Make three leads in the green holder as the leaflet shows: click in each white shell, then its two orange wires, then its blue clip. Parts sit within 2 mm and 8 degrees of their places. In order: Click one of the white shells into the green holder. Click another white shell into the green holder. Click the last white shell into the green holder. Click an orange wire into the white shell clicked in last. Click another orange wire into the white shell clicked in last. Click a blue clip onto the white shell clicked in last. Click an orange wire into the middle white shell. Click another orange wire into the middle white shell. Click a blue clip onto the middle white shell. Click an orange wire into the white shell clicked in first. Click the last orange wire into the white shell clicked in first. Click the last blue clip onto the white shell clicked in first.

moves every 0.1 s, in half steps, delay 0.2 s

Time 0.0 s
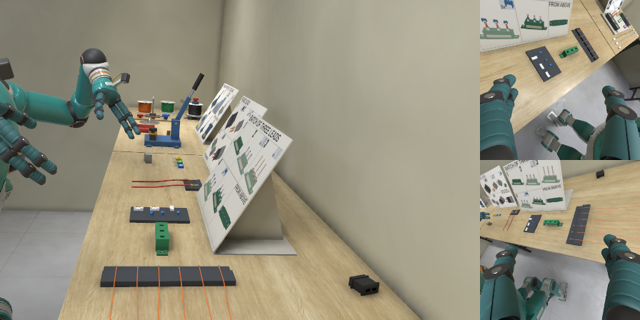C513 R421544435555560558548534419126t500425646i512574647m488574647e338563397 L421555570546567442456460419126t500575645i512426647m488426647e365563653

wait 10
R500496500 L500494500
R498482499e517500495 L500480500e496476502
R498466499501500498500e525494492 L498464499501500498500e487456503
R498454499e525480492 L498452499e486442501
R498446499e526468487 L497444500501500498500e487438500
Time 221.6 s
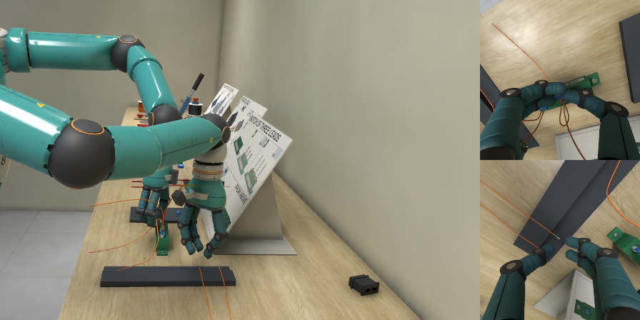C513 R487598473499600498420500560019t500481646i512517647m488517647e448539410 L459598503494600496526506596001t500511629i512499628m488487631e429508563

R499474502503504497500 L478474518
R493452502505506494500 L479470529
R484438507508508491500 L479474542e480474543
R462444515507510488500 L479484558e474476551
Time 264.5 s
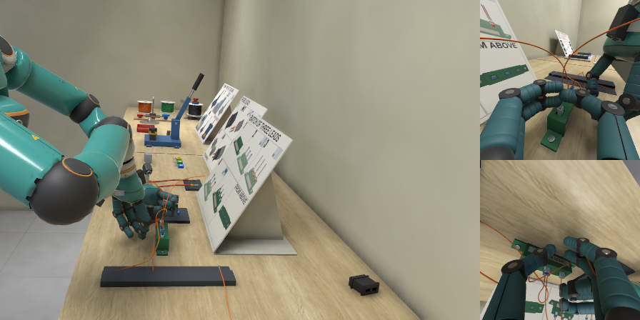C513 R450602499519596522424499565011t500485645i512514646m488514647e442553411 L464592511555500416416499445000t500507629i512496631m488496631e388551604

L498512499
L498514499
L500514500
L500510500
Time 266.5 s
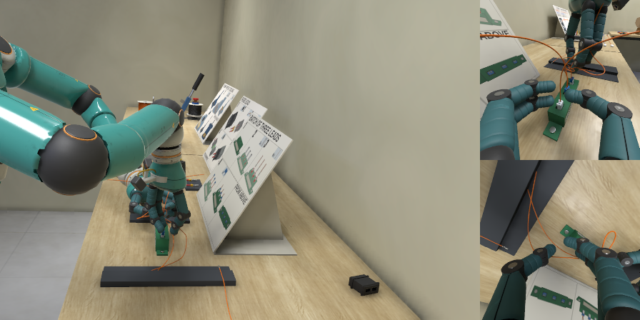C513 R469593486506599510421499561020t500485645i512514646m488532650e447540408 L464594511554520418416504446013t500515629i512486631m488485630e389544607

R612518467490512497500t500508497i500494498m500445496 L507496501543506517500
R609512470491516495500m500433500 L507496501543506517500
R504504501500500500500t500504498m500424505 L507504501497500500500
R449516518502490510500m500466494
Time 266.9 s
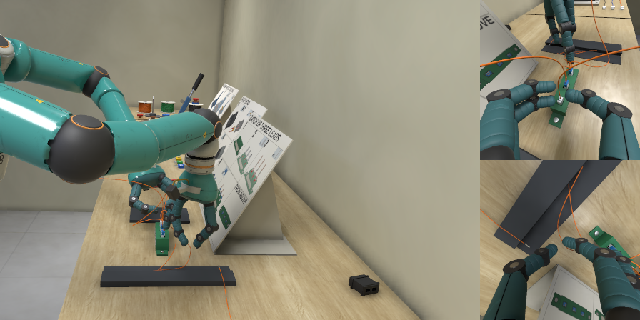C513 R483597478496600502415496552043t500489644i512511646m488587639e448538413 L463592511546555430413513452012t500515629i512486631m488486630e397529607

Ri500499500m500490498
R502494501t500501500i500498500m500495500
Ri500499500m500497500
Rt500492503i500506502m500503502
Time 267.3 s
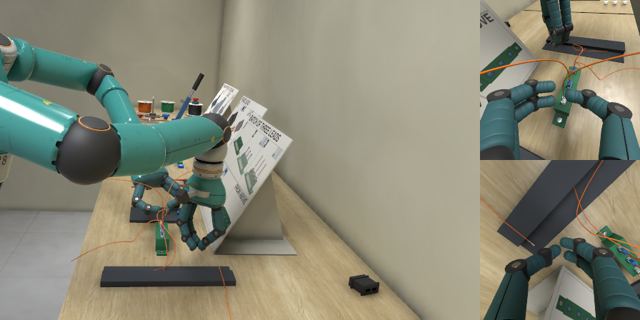C513 R486598478495600501413495549000t500493642i512508644m488513644e449538413 L465593511546554430413512452012t500515629i512486631m488486630e398529607

hold
hold
Rm500501501
hold
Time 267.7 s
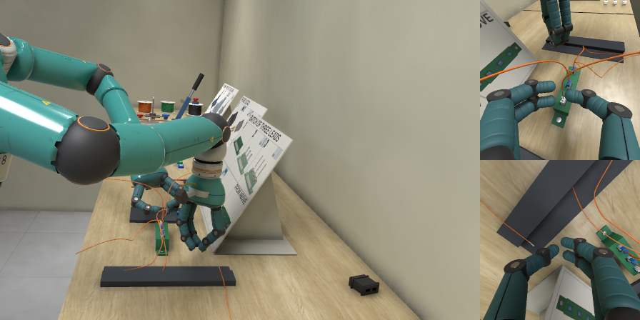C513 R485598478496600501414496551003t500490644i512509645m488511645e448538413 L464593511546554430413512452012t500515629i512486631m488486630e397529607

hold
hold
hold
hold
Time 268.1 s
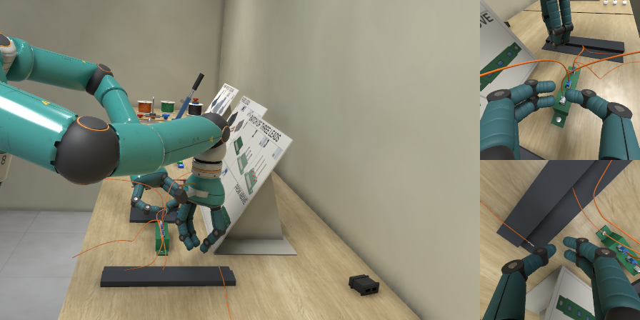C513 R485598478496600501414496551011t500485645i512513646m488513647e448538413 L464593511546554430413512452012t500515629i512486631m488486630e397529607

hold
hold
hold
R522502492498508499500
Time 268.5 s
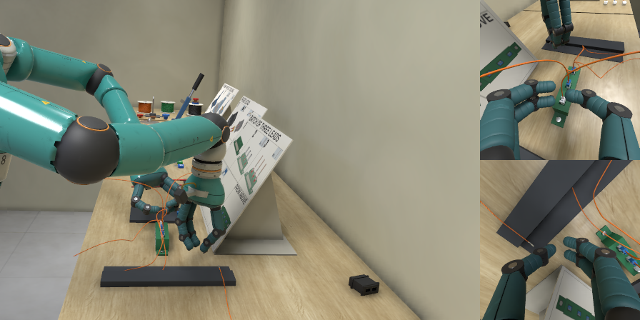C513 R485598478496600501414496551011t500485645i512513646m488513647e448538413 L464593511546554430413512452012t500515629i512486631m488486630e397529607

R547502484497514497500
R558502480495516496500
R554502482495516496500 L500500500502500501500
R532502490 L500500500507500503500
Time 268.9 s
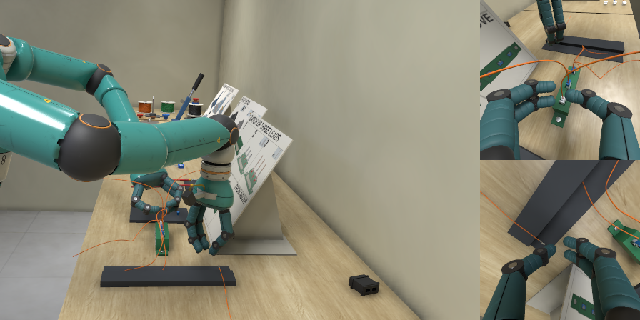C513 R490598477497600500417497555011t500485645i512513646m488513647e449538415 L464593511546554430413512452012t500515629i512486631m488486630e397529607

R511500496498504499500 L500498497515502504500
L500496497526506509500
L501494498537508515500
L503492497543508520500
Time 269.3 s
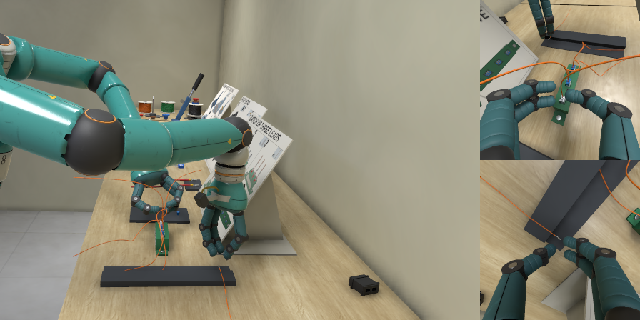C513 R498598474498600498421500562011t500485645i512513646m488513647e450536418 L464593511544561434412513454012t500515629i512486631m488486630e399527606

L501494496545508521500
L501494498545510521500
L501496498545512521500
L501494496545512521500
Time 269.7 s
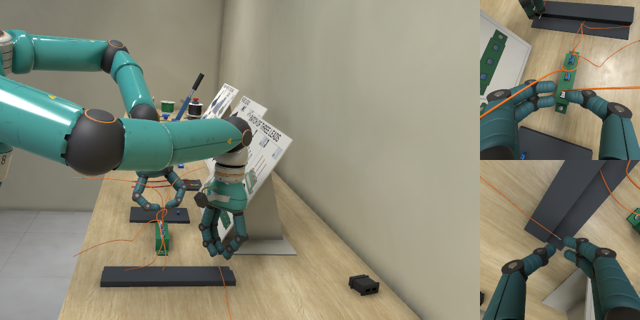C513 R498598474498600498421500562011t500485645i512513646m488513647e450536418 L464592511530584454408513464012t500515629i512486631m488486630e411512596

L501496496544512522500
L501496496542512524500e542476416
L501496496538512523500
L501496496527508517500
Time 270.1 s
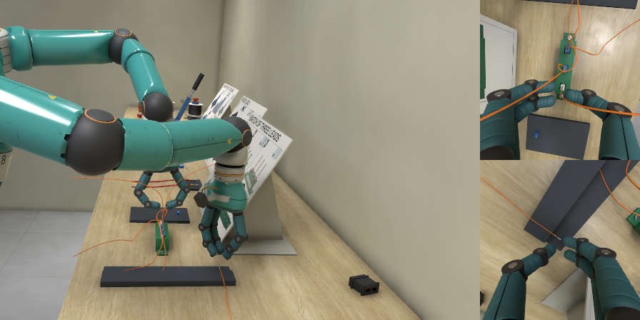C513 R498599474498600498421500562011t500485645i512513646m488513647e450536418 L463592511512598482403507476012t500515629i512486631m488486630e421504581

L500498497518504509500
L500500500509502505500
L500500500
hold
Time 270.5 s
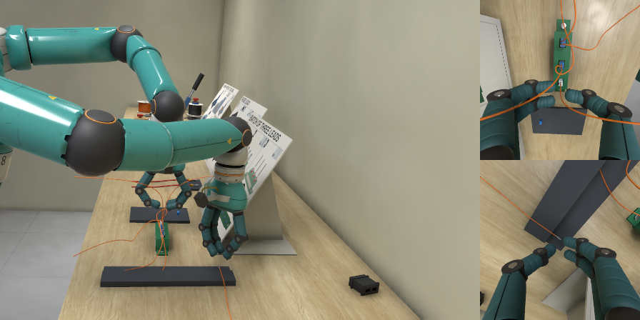C513 R498598474498600498421500562011t500485645i512513646m488513647e450537418 L463591511500600500402500482012t500515629i512486631m488486630e426502568

hold
hold
hold
hold
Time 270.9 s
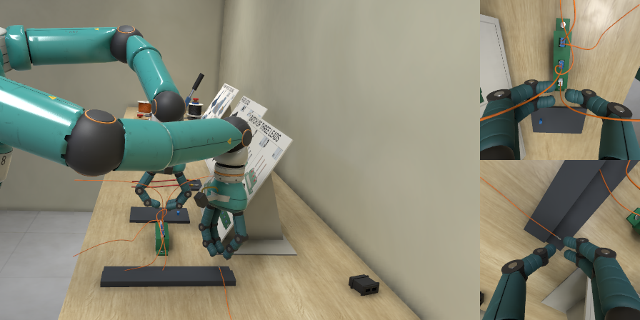C513 R498598474498600498421500562011t500485645i512513646m488513647e450537418 L463591511500600500402500482012t500515629i512486631m488486630e427502567

hold
hold
R499512502501498498500 Lt500495500i500505499m500505500
R497522500503496497500
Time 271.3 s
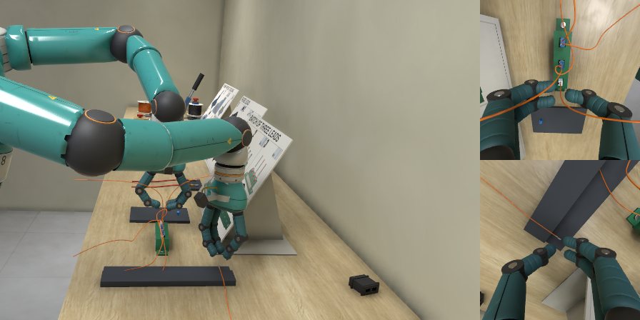C513 R498598474498600498421500562011t500485645i512513646m488513647e450537418 L463591511500600500402500482012t500515629i512486631m488486630e427502567

R498526499 Li500505500
R501522498501498498500 Lt500496500i500505500m500505500
R500518500 Lt500497500i500504500m500505500
R500514500 L502500501t500497500i500505500
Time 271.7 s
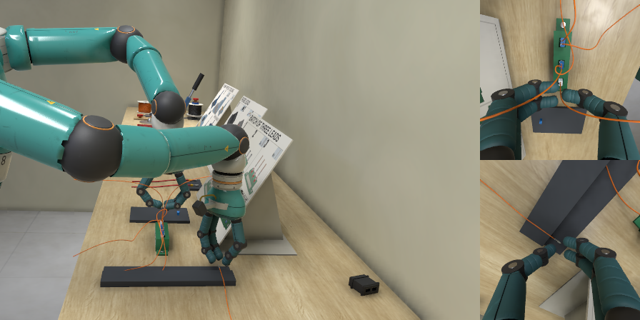C513 R497603474499600499420500560011t500485645i512513646m488513647e449539417 L463591511500600500402500482003t500511629i512491630m488491630e427502567

L504498501t500496500i500505500m500505500
L506498499t500496500i500505500m500505500
L506500499t500496500i500505500m500505500
L507500501t500495500
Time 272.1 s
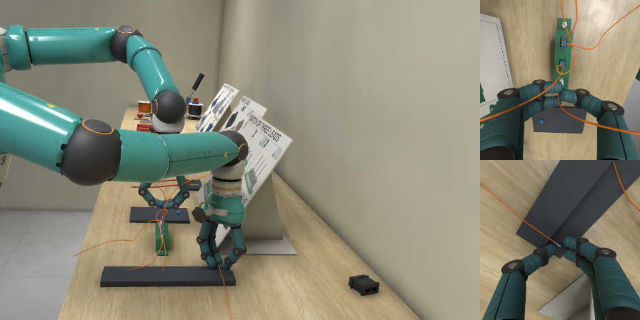C513 R497605474500600500420500560011t500485645i512513646m488513647e449540418 L464591511500600500402500482000t500507630i512496631m488496631e427502567

L506502502501502498500t500497499i500501499m500501499
L504506501t500495496i500504497m500504497
L503512500498500499500t500491493i500508495m500508495
L500514500t500487489i500512492m500512492
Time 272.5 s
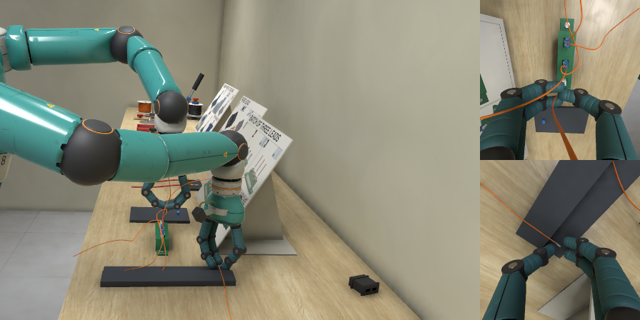C513 R497605474500600500420500560011t500485645i512513646m488513647e449540418 L465591511500600500401500483000t500506631i512497632m488497632e427502567

L500516500t500486489i500512492m500512492
L499518502t500487491m500511493
L497522503t500488493i500510494
L495526503502500501500t500489494
